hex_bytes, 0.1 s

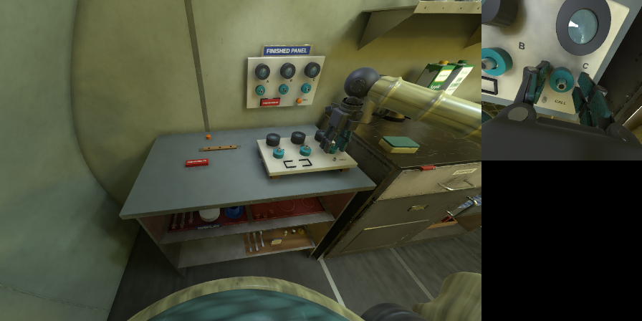R 365 366 525, 0 100 0, 99 0 14, 54. Base. Head -8 40. Camera 436, 0 64 76, 100 0 0

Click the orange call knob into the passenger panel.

80E7E1785800800800845800800800800800
